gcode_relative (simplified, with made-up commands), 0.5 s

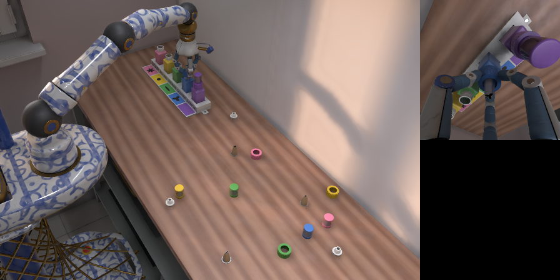R 657 190 122, -2 1 -100, -98 -21 1, 31, tips 0 -24 146, 20 12 146, -21 12 146. Base. Camera -40 -1085 1110, 39 62 -69, 85 -53 1

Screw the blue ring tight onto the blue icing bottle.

G91 G1 X-0.2 Y0.0 Z-2.9 A-0.1 B0.0 C-9.2 S16.6
